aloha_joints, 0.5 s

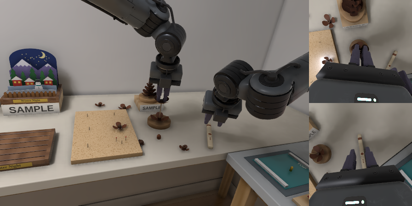R joints 16 26 -97 92 77 -73 -128, 305 -160 68, 50 -29 -81, -51 -86 -1, 30. L joints 43 15 -88 82 -41 -53 -73, 428 -27 102, 35 -13 -93, -34 -94 0, 11. Torso joints 639. Base. Camera -144 221 354, 85 -33 -41, -32 -94 10
[0.757, 0.264, -1.532, 1.438, -0.711, -0.924, -1.280, 0.12, 0.271, 0.458, -1.691, 1.613, 1.336, -1.274, -2.230, 0.32, 0.639, 0.000, 0.000, 0.000]

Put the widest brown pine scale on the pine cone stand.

[0.751, 0.233, -1.601, 1.341, -0.596, -0.867, -1.336, 0.10, 0.271, 0.458, -1.691, 1.613, 1.336, -1.274, -2.230, 0.32, 0.639, 0.000, 0.000, 0.000]
